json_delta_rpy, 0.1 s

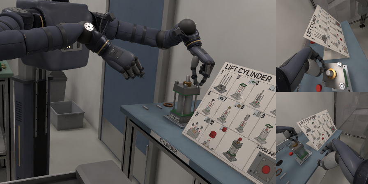R 494 -64 205, 12 70 -71, 99 -17 0, 11, tips 15 28 124, 15 65 125, 6 43 74, -10 40 66, -21 39 60. L 634 163 171, -1 -12 -99, -99 10 0, 2, tips 15 -35 124, 16 -58 125, 7 -45 63, -10 -42 56, -22 -42 51. Base. Camera 1055 -956 427, -51 82 -26, 84 54 9

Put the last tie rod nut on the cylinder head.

{"left": {"position": {"x": -0.4, "y": 0.8, "z": -1.0}, "grip": 0.00}}
